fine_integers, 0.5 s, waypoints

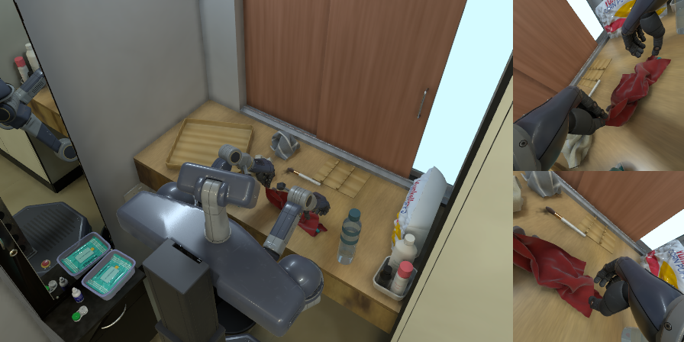R 539 4 875, 1 0 -100, 100 -6 1, 28, tips 15 26 124, 21 68 125, 4 68 125, -13 69 122, -27 70 109. L 548 220 897, 10 -7 -99, -82 55 -12, 0, tips 14 -41 125, 25 -48 125, 4 -48 126, -12 -47 121, -28 -49 110. Base. Camera -453 -498 2235, 55 43 -72, 60 -80 -1
53927,423,87490,22814,21543,52,2753,1527,2587,12417,2077,6836,12519,411,6844,12525,-1259,6884,12160,-2740,7044,10920,54842,22001,89689,-14459,27189,-1676,0,1421,-4118,12490,2468,-4775,12489,421,-4843,12564,-1234,-4724,12117,-2776,-4940,10956,0,0,0

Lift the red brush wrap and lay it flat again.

58891,3810,86515,22576,21701,208,2703,1531,2536,12401,2075,6741,12575,412,6775,12581,-1263,6906,12164,-2731,7051,10919,53803,22579,89459,-13923,27341,-2002,0,1770,-6474,11511,1947,-3621,11958,473,-4267,12249,-1230,-4751,12155,-2776,-4935,10956,1,0,2
